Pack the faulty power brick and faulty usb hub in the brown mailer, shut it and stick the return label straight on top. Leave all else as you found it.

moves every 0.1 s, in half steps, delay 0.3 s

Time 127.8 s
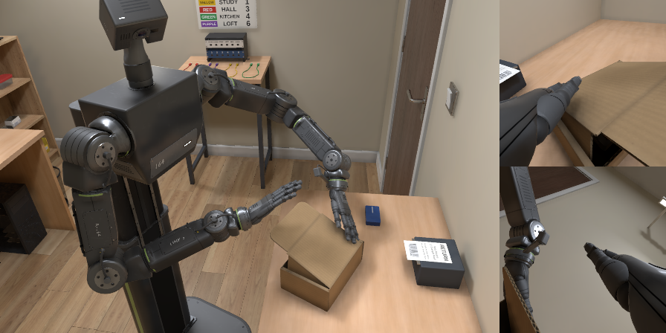C533 R517677463589546502543415529025t547587562i522621581m503629586r485622582l467603571e399685426 L544705478446580473443489581026t547413562i522379581m506369583r485375578l467397572e516646568

Lm480518514
Lm480519514r503528521
R500502498 Lm480518513
R503502496 Lm479519514
Lr502527520
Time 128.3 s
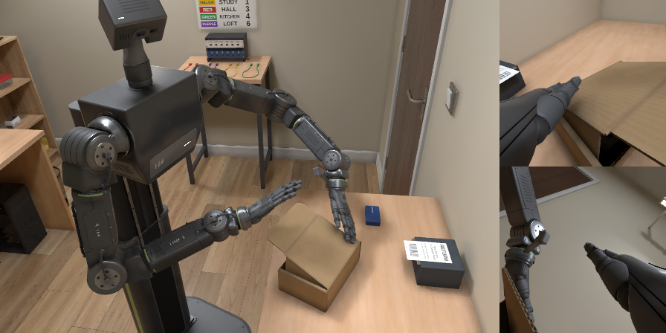C533 R516677463589546502544415530025t547587562i522621581m503629586r485622582l467603571e400685425 L544705478447580473443489581025t547413562i522379581m505370585r487377581l467397572e516646568

R503502496 Lm479519513
Lm479518513
hold
Lm478519513r502527520
hold
R498500498502500502500 L484526502514504518500m478519513r501527520
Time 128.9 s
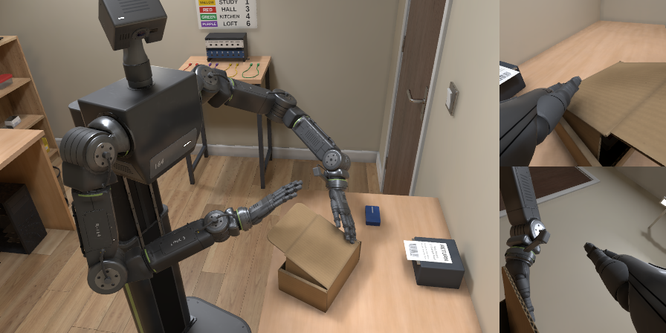C533 R517677463589546502544415530025t547587562i522621581m503629586r485622582l467603571e400685426 L544705478447580473443490581025t547413562i522379581m505371585r486377581l467397572e516646568

R498500498501500506500e513492469 L486520502510502514500
R498500498502500512500e522482445 L483518508508496511500m478519512
R498502498503498519500 L475514519509486509500m479519512
R494502499504498525500 L465514535508474511500
R494504499506498529500 L453518546510464514500m483517509r501524515
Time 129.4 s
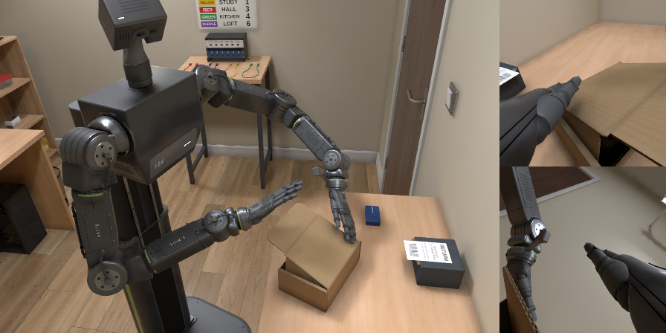C533 R517677463587549503546416529025t547587562i522621581m503629586r485622582l467603571e401684422 L544705478448580471442491581025t547413562i522379581m502372587r485379583l467397572e515646569

R492506501506498531500 L446518551508456513500m487515509r499519512
R496506501506498531500 L442520552508452515500m488512507r498514509
R496506501504498531500 L443520546508456515500m488510506r497511507
R496506501504498531500 L450518537506462515500m491509506r492510506
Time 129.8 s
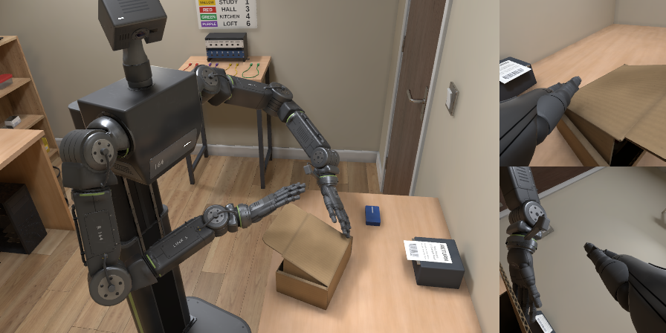C533 R516678462580559505556422527025t547587562i522621581m503629586r485622582l467603571e406681413 L540704482453581464431493572022t547413562i522379581m497377590r491388591l467397572e513643576

R496504501504498527500 L464508527506472513500m492508505r490510506
R496504501503498521500 L481494517505482509500m493510507r489509506
R498502502502500514500 L503478510503494507500m495507505r487508505
L528464502503504507500m497505504r487504503
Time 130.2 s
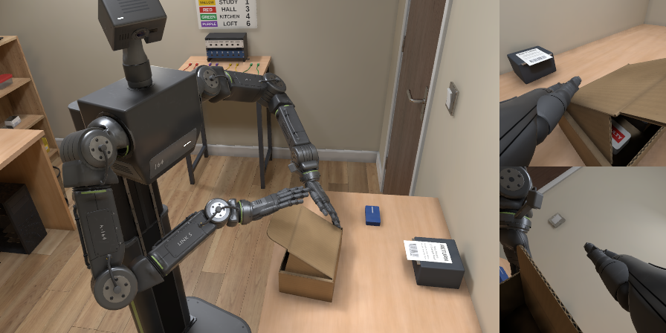C533 R515680463567573508570433525025t547587562i522621581m503629586r485622582l467603571e414675404 L533704489463580453416492553023t547413562i522379581m495376589r494389591l467397572e507638586

L554458492505516509500m500503503r490500500
L572462478506530511500m508495497r496493494
L570480462505542511500m511492494r503488490
R496500497 L556506448504548513500m510491493r505488490
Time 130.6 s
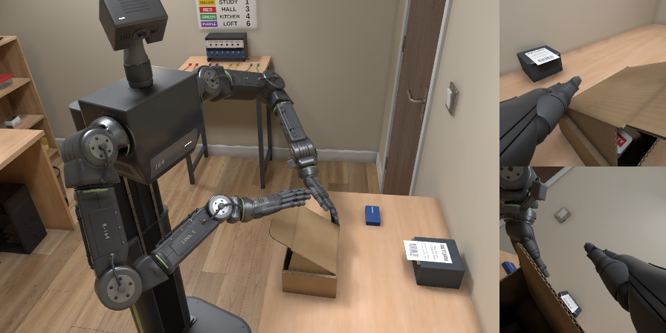C533 R515680463563577509574437525025t547587562i522621581m503629586r485622582l467603571e416673402 L536700490461580455416490554020t547413562i522379581m491382594r481393595l467397572e508635587

L537526443503548510500m506494495r504492492
L522536447503542508500r502496495
L512530459501532504500
L505516477500518502500m500500499
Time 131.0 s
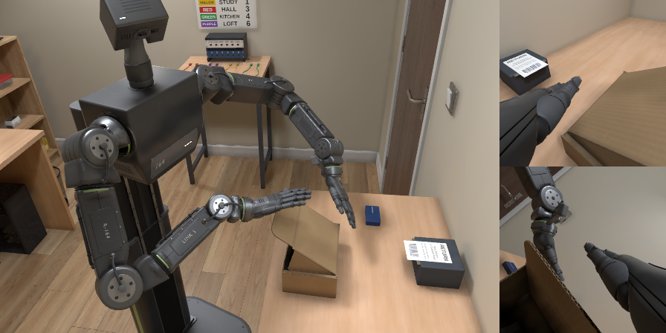C533 R515680463563578509574438525025t547587562i522621581m503629586r485622582l467603571e416673402 L546700483446578469433482572025t547413562i522379581m503372587r484381584l467397572e516640574

L499506490r500499500
hold
hold
hold
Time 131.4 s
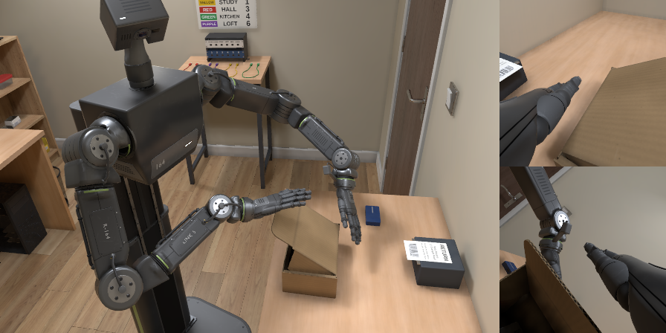C533 R514680463563578509574437525025t547587562i522621581m503629586r485622582l467603571e415673402 L548704478440577477444480581025t547413562i522379581m503372586r485378581l467397572e518645564

hold
hold
hold
R496498501
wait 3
R492500499499500494500 L492502497500500498500
R484502496498500486500 L486504496499502496500
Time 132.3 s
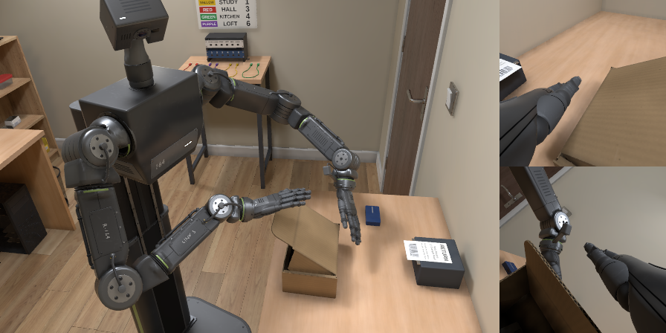C533 R514680463563578509574437525025t547587562i522621581m503629586r485622582l467603571e415673402 L548704478441577477444480581025t547413562i522379581m503371585r485378582l467397572e518645564

R475506494494498471500e443520514 L479506493499504492500
R464508495492498460500e419528531 L475508492499504490500
R460512494488498454500e397538558 L471510490499504490500
R460514494487498450500e380548602 L471510490497504490500
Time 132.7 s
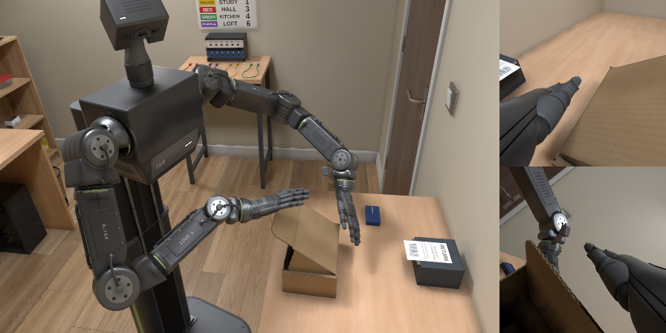C533 R513680463566575508571434525025t547587562i522621581m503629586r485622582l467603571e414674403 L547704478441578477444481581025t547413562i522379581m503371585r485378582l467397572e518645564

R468518497485494449500e370558689 L471514494497504492500
R474534496483494453500e385548774 L474518500499502494500
R479548493482494455500e429524781 L475520502499500496500
R479558491482496459500e478504709 L479518505499500496500
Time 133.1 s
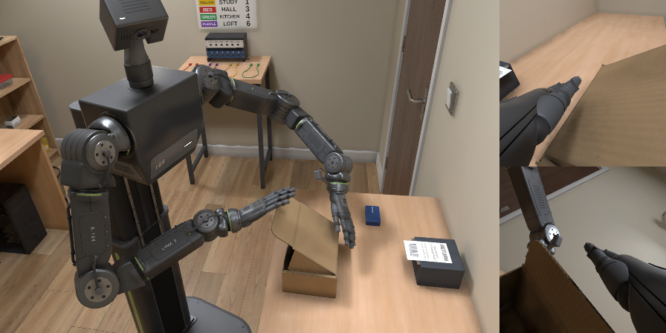C533 R509681462583555505551420530025t547587562i522621581m503629586r485622582l467603571e399680411 L543706476446581478445485582025t547413562i522379581m503371585r485378582l467397572e517646566

R485546494485496463500e508496612
R491528493490498470500e517498547
R495514491
L496500497
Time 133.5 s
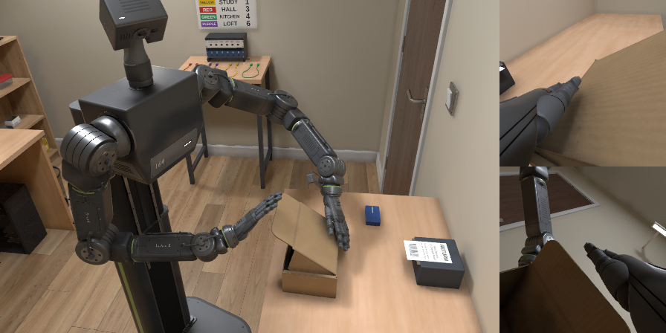C533 R506688461595530505526413542025t547587562i522621581m503629586r485622582l467603571e386685455 L539710477448582478445488583025t547413562i522379581m503371585r485378582l467397572e516647567

hold
R498498502500500498500
hold
hold
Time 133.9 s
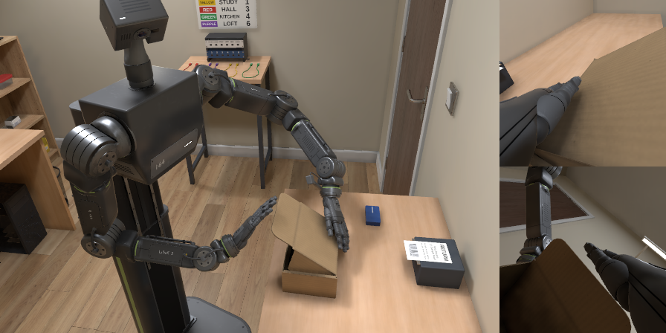C533 R505689460597523504519412544025t547587562i522621581m503629586r485622582l467603571e387685457 L539710476448582478445488583025t547413562i522379581m503371585r485378582l467397572e516647567

hold
hold
hold
hold
hold
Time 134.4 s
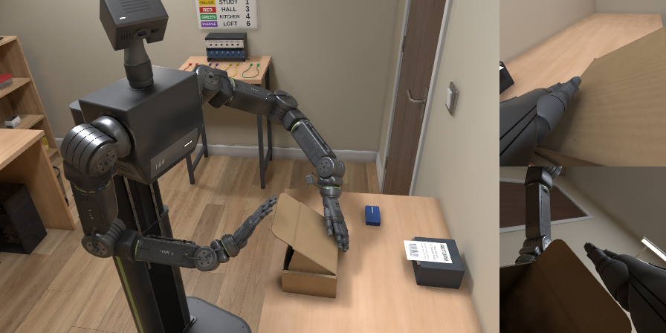C533 R506689461597523504519412544025t547587562i522621581m503629586r485622582l467603571e387685457 L539710476448582478445488583025t547413562i522379581m503371585r485378582l467397572e516647567

R500506498 L496498497
R504516499498500498500e511504492 L496500497
R508530497499500494500e520506489 L494500499
R510542497499500492500e527508484
R507552497499500492500e527506484
R500554498499500492500e525506483 L496500499i500501501
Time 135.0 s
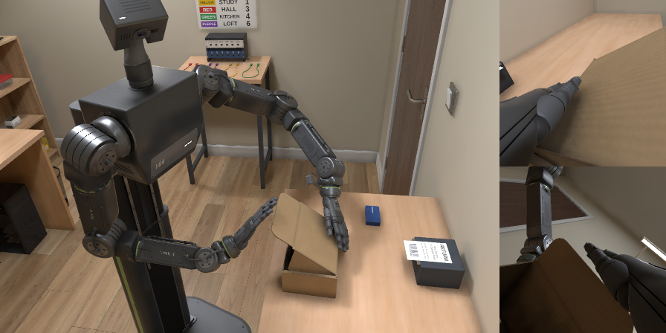C533 R506691460598522504518412544025t547587562i522621581m503629586r485622582l467603571e389686456 L539710476448582478445488583025t547413562i522379581m503371585r485378582l467397572e516647567

R498550500497500493500e523504483
R498544500e522504485
R504538499498500498500e524504485 L498500500500500498500
R510532497500500498500m501498502r501499501e526504486 Li501502502
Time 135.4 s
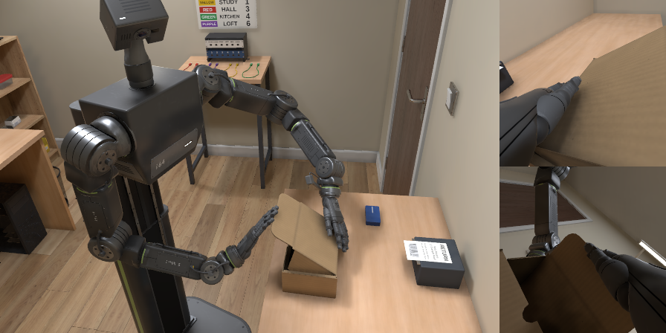C533 R507700460599516504513412545025t547587562i522621581m503630584r485622581l466605570e393687454 L539710476448582478445488583025t547413562i522379580m503371585r485378582l467397572e516647567

R517530496e529504484 L498502500501500496500
R519530497m501497504r501498502l500498503e529504484 L496502499i503503504
R519532497499500506500m501497504r501498503 L494504499499502494500i503503504m500501501
R519534497501500508500t499500500m501496505l500497504 L494504499499502494500i502504505m501501501e502496502
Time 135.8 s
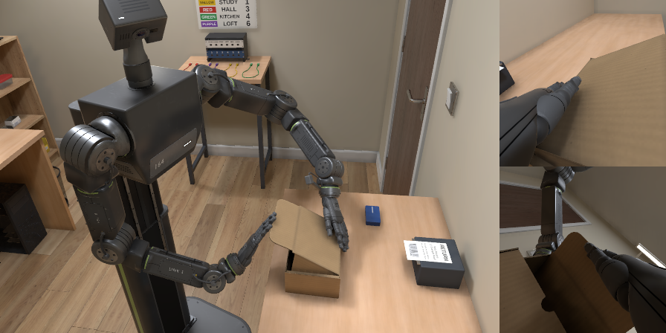C533 R508704460599514504510411545026t547587562i522621581m503631583r485623580l466605569e396687452 L539710476449583477445489582026t547413562i521377577m503371585r485378582l467397572e516647567

R521534497500500514500l501496505 L492504499499502494500i502505507m503501502
R523534497501500520500m501494507l501495506 L492506499501504494500i502506507m504501502r502501501
R523532497502500527500 L490506499501504496500i501506508r503502502l500500499
R523530497503502533500i500498502r501494507l501495507 L488508498i501507509m505504505r504503503
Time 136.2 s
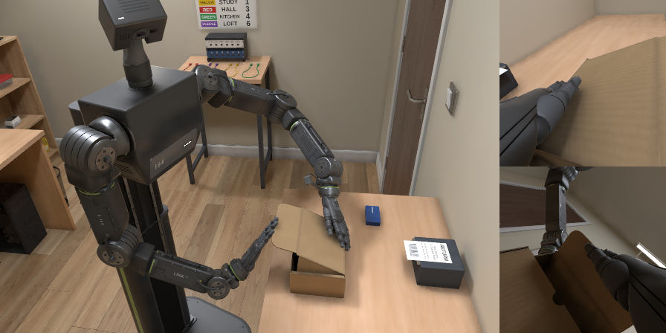C533 R510709459599513504510411545027t547587562i522622580m503633581r485625577l466607567e400688450 L540710476452584476443491582028t547413562i523376576m500369582r483377580l467397572e515647568

R518526499507502537500i500498502m501494508l501493509 L488508498500504498500m505504506r505503503
R508520499508502542500m501494507r500495505l501494507 L488508498503506496500i501509511m506505506l500500501
R496510501510502546500m501494506r500496504 L486508500503506496500i500509511m506506507r502502502l500499500
R485500504511504548500i498501499m500496504l501496503 Lt499500502i500510511m505506508r501502502
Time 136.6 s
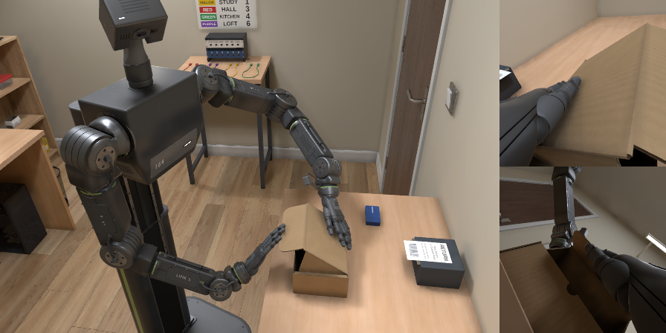C533 R512714459597524505519412544025t546587562i523620582m504630584r486622581l466604571e402688449 L540710476455585474442494582029t547412562i523375576m501368581r484378581l467397571e516646569

R479492507513506550500i497503497m500496504l501497502 L486510500504506499500m505506508
R473490508513506550500i499501499r499499501l500503497 L488510498504504499500i499510511m505507508r499499499
R470488510513506550500i500501499m499498502l499505495 L486510498504504499500t498500502i499511511m505508508r498498498l500501500
R471488508513506548500m498499501r499500500 L486510500504504499500t499500501i499511511m504509509
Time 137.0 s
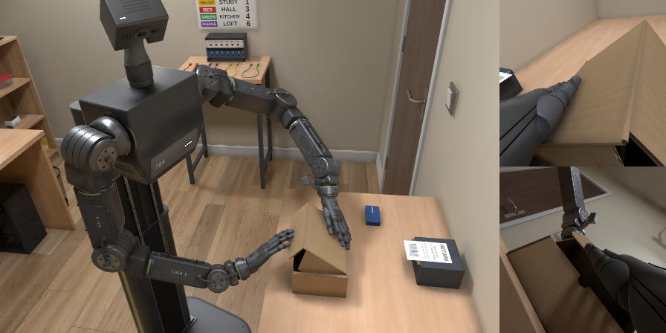C533 R511717460587549506543418538023t546587562i522620582m505626588r486619585l467598577e394687444 L540710476457586474443496582028t548413562i524377578m503369583r487381583l467396571e515646569

R475490506512506542500m498500500 L486512500504506499500i498511510m504507507r499499500
R479494505509504534500r499501499l500501499 Lt499499500m503510509
R485498504m498500500r499500500 Li497510509m502505504l500500501
Rm498500500 Li497511510m502505504l500499500
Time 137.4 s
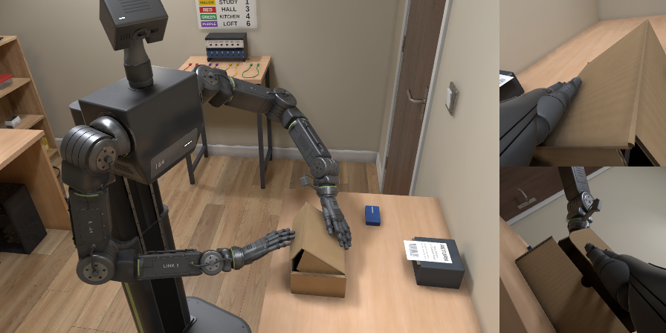C533 R506716461572569508564430530023t546587562i522621581m505626588r485620584l467603572e390685431 L540710476460587473442499582025t547413563i524380581m505372587r485378582l467397571e515646570

R496498499501500506500m498500500 Lt498499499i496511510m502504503
Rm498500500r500500501 Lt501500499m502504503
Rm498501499 Lm501504502
Rr499500500
